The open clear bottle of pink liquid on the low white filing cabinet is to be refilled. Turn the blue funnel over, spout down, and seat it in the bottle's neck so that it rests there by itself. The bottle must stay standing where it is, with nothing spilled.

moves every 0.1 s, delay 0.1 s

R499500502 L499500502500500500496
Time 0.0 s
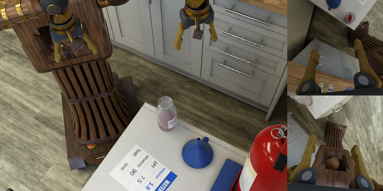C556 R427699422500600500402500479100e353661427 L519699427500600500402500479100e457639476

L499506496
L500516488500500500488
L500530475499500500500
L500543464499500500491
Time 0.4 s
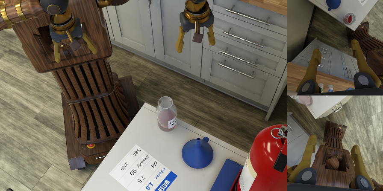C556 R427699422500600500402500479100e353661427 L519702424500600500402500479087e458640475

L500552457498500499500
L500556454498500499493
L499557453
L499558453498500500494e521552451
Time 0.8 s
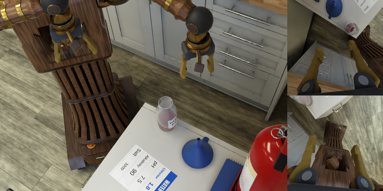C556 R427699422500600500402500479100e353661427 L519719410500600499402500479072e462646465

L499558452498501500500
L500559452498501500495
L499558453497501499500
L499558454
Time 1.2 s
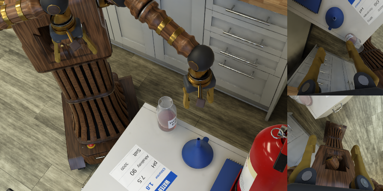C556 R427699422500600500402500479100e353661427 L520738393500600498402500480061e467660453

L499551460
L498541469
L498526482
L498513492
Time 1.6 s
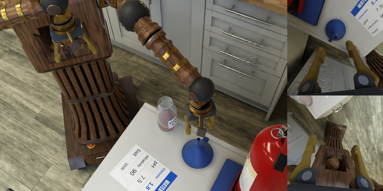C556 R427699422500600500402500479100e353661427 L520754380500600497402500480061e473677444

hold
hold
hold
hold
hold
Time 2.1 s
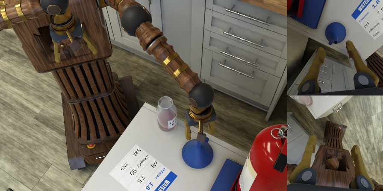C556 R427699422500600500402500479100e353661427 L520757378501600497402500480061e474681442

hold
L498498504
hold
hold
L498498504
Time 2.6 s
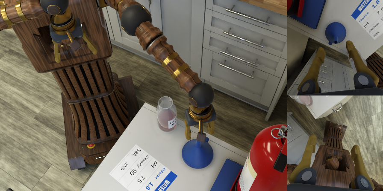C556 R427699422500600500402500479100e353661427 L520756378501600496402500480061e474680442

hold
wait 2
L499507502
L499515501499499500494
L500525500
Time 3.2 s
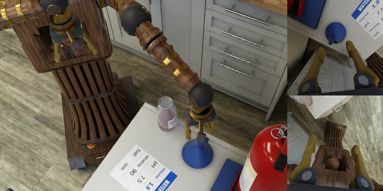C556 R427699422500600500402500479100e353661427 L520757378501600496402500480061e474680442

L500530500499499500490
L499532501
L499532502500500500496
L498527503
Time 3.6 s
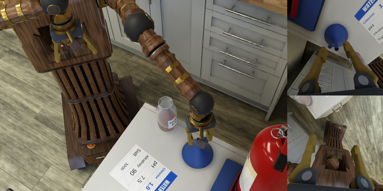C556 R427699422500600500402500479100e353661427 L520767377501600496402500479044e476686441

L498520503
L498511504
hold
L498501504
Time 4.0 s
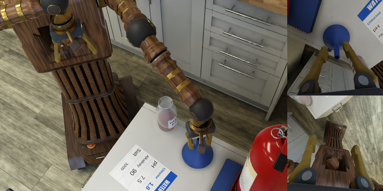C556 R427699422500600500402500479100e353661427 L520774377501600496402500479044e477691440

L498500504499500500460
L498499504499500500460
L498498504499500500460
hold
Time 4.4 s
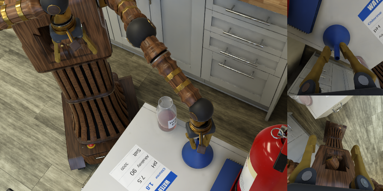C556 R427699422500600500402500479100e353661427 L520774377501600496402500479018e477691440

hold
hold
hold
hold
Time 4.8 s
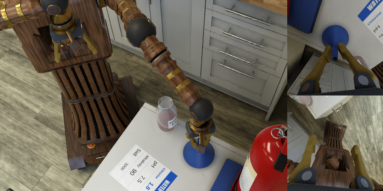C556 R427699422500600500402500479100e353661427 L520774376501600496402500479016e477691440

R506501500503503496500 L498486506496500505500
R513502498506505491495 L498472508490500510500e514493506
R522503495510509485500 L498457511483500516500e522474516
R528504494512511481490 L496450514478500521500
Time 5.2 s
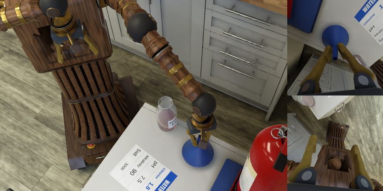C556 R429700421505600504402506482095e353662426 L520769377495599490402493479016e478687441

R530504493513512480500 L494453517475500525500
R530504493512511480490 L491460519474500526500
R529503493512511481500 L490467520474500527500
R527503493511510481490 L489470521474500527500
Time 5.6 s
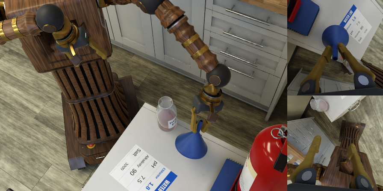C556 R439701419528595516404528497078e352668422 L518755382470588463408463486016e488670454

R527503493511510481500 L489472521473500527500
R526503493511510482491 L489473522473499527500
R526502493512510482500 L490472523473499527500e547523538
R526502493512510482491 L490472523474500527500e542529534
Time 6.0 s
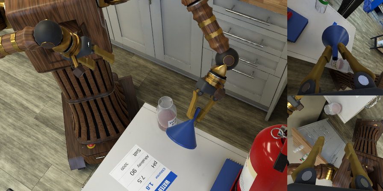C556 R448703416548585523412546513060e350675417 L515746388447560440424435501016e505666472

R526502493512510482500 L491472524473500527500e538534531
R526502493511510482495 L491472524473500527500
R526502493510510483500 L492471525473500527500
R525502493510510484500 L492470525473500526500
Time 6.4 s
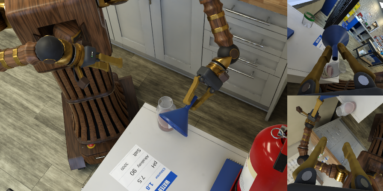C556 R457704413566570528425560529047e348683414 L512738395435522427447419523016e518674488

R525502492510509485500 L493470526474500526500
R525502492509509485500 L494471526474500526500
R525502493509508486500 L494471527473500526500
R525502493508508486500 L495471527473499526500
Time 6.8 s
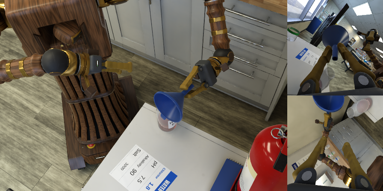C556 R466704410580554527440567543047e349690411 L509729403435480427472417548016e527687499

R525502492508508486500 L495471528473499527500
R524502493508508487500 L496473527475499526500
R519501495507506489500 L497478523479499521500
R514500497505505492500 L497484518484500516500
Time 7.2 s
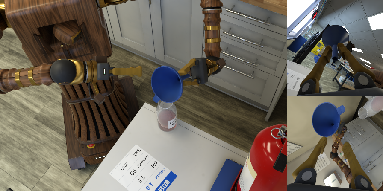C556 R474705407589539524454570555047e352697411 L507720411447441438494430571016e530699503

R507500498503503495500 L498489511490500509500
hold
hold
L500498503
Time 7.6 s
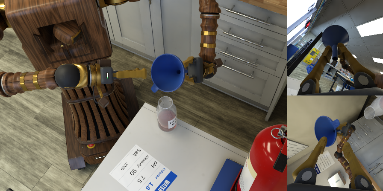C556 R477706406592533523460570559047e354701410 L507717414454429446501439579016e530702501

hold
hold
hold
R499498503
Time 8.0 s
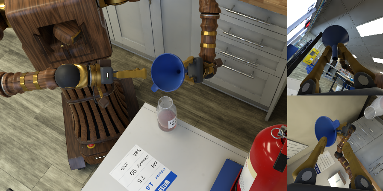C556 R477706406592533523460570559047e354701410 L507717414454429446501439579016e530702501

R499498504 L499498503
hold
R499498504
hold
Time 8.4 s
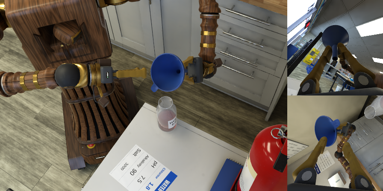C556 R477706406592533523460570559047e353701410 L507717414454429446501439579016e530702501

hold
hold
R507503504499501499497
R516508507498501499489
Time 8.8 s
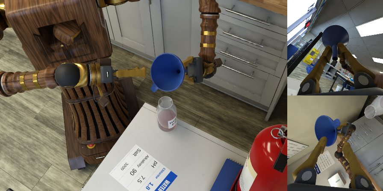C556 R477705406592533523460570559047e353701410 L507717414454429446501439579016e530702501

R526512510
R531513510498500500496
R528510510499500500500
R521507508
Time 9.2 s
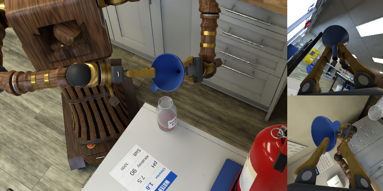C556 R486709408592533522460572558032e360703412 L507717414454429446501439579016e530702501

R511503506
R504501504
hold
R499499503500501500468
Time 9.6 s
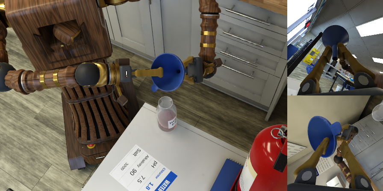C556 R490711410592533522461572558032e365704414 L507717414454429446501439579016e530702501

hold
hold
hold
hold
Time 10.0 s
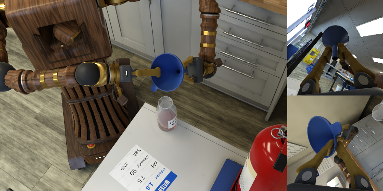C556 R490711410592533522461571558002e365704414 L507717414454429446501439579016e530702501

hold
hold
hold
L500498502500500500540
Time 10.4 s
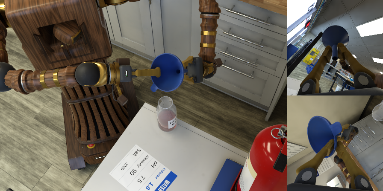C556 R490711410592533522461572558002e365704414 L507717414454429446501439579016e530702501

L500498502500500500540
L500498502500500500540
hold
hold
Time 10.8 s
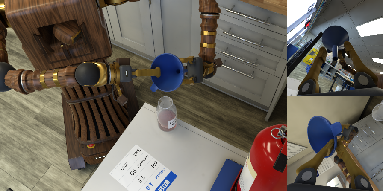C556 R490711410592533522461571558002e365704414 L507717414454429446501439579057e530702501

hold
L503502506
L508510512
R499500502498500501500 L517522522500500500506
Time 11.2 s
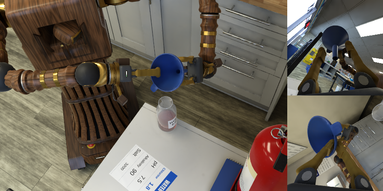C556 R490711410592533522461571558002e365703414 L507718414454429446501439579057e530702501

R498502503495499503500 L527534532
R496506503489499509500 L531533535500500500521e501522497
R493511504482498516500e512477508 L528522531e501520503
R490515505476498522500e514466512 L523508524500500500521e501515506
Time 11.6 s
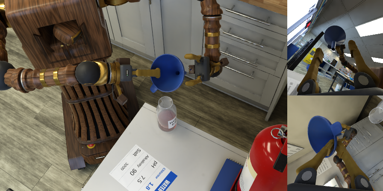C556 R489713410590539520456573553002e366702414 L515728423455429446502439579078e531707503

R488518504473498525500 L519500519
R487520503472499526500 L516498515500500500511
R486522503471498526500 L512497512
R487520502474498523500 L507497508
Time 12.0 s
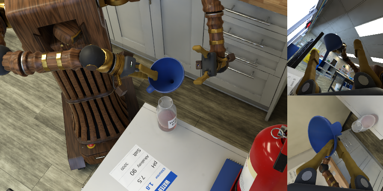C556 R486719411575566507436571529002e369688419 L521729429454429446502439579100e532711510

R488517502479499518500
R491511501486499512500 L501497503
R494506502492500507500
hold
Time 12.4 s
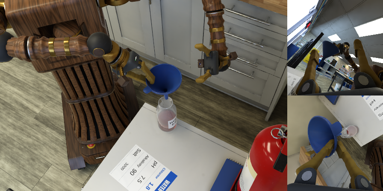C556 R483724410561579491422562513002e373679425 L523729430455429446502439579100e532711511

hold
R499499502
hold
R499500502
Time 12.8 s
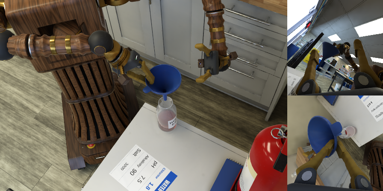C556 R483725411559580490421560512002e374678426 L523729430455429446502439579100e532711511

R500508502
R500518502
R500529502
R499535502
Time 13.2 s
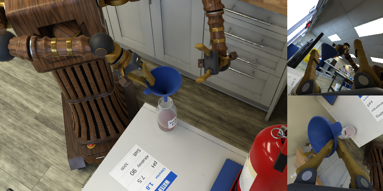C556 R483728411559580490421560512002e374680425 L523729430455429446502439579100e532711511

R499539502
R499539502
R499534502
R498527502
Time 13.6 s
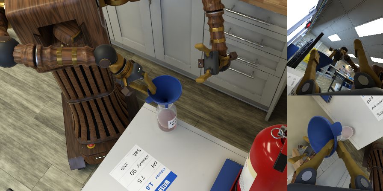C556 R483741411560580490421560512002e375685423 L523729430455429446502439579100e532711511

R498518503
R498511503
hold
hold
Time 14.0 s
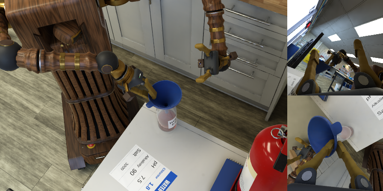C556 R483747411560580490421560512002e376688423 L523729430455429446502439579100e532711511

hold
hold
R499500502500500500530
hold
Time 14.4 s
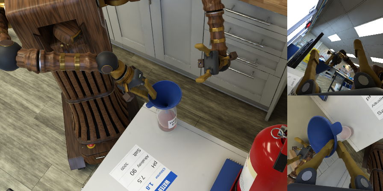C556 R483748411560580490421560512002e375688422 L523729430455429446502439579100e532711511

hold
hold
hold
hold
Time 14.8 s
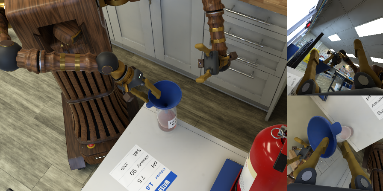C556 R483748411560580490421560512036e376688422 L523729430455429446502439579100e532711511

R497495502499500500515e501506499
R493490503e497501498
R487481504499501500540
R479470506500501500534
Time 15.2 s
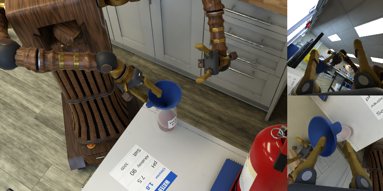C556 R482746411560580489421560512055e375687423 L523729430455429446502439579100e532711511

R474461507500500500533
R472455507
R475457506500500500505
R479463505
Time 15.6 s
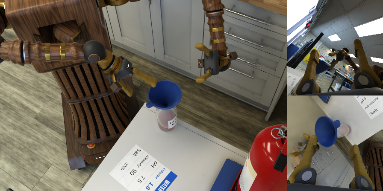C556 R474734412560579489421561512099e367678422 L523729430455429446502439579100e532711511

R486475505
R492485504
hold
hold
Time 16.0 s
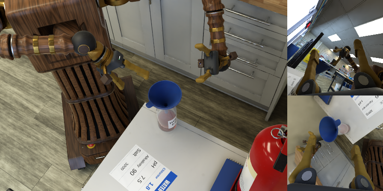C556 R470726413560580489421561512100e361673422 L523729430455429446502439579100e532711511

R499499502
hold
hold
hold
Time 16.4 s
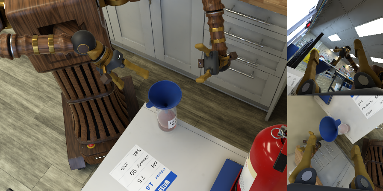C556 R470726413560580489421561512100e361673422 L523729430455429446502439579100e532711511

hold
hold
hold
hold
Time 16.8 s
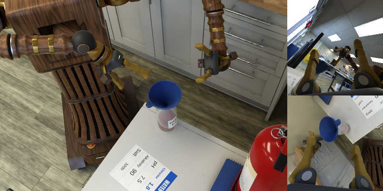C556 R470726413560580489421561512100e361673422 L523729430455429446502439579100e532711511

hold
hold
hold
hold
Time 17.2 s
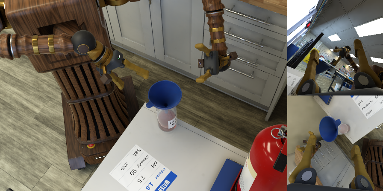C556 R470726413560580489421561512100e361673422 L523729430455429446502439579100e532711511

hold
hold
hold
hold
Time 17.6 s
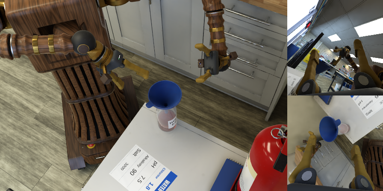C556 R470726413560580489421561512100e361673422 L523729430455429446502439579100e532711511

done
